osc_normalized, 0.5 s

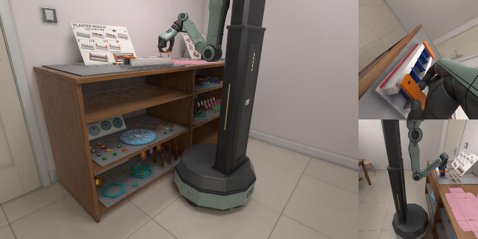R 429 105 979, 35 -3 -94, 7 100 0, 15, tips 23 33 129, 23 79 131, 8 54 77, -13 51 69. Base. Camera -679 1173 1045, 62 -70 -35, -74 -67 2

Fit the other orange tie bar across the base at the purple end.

[-0.001, 0.010, -0.015, -0.020, -0.040, 0.019, 0.81, 0.000, 0.000, 0.000, 0.000, 0.000, 0.000, 0.000, 0.000, 0.000, 0.000, 0.000, 0.000, 0.000, 0.000, 0.000]
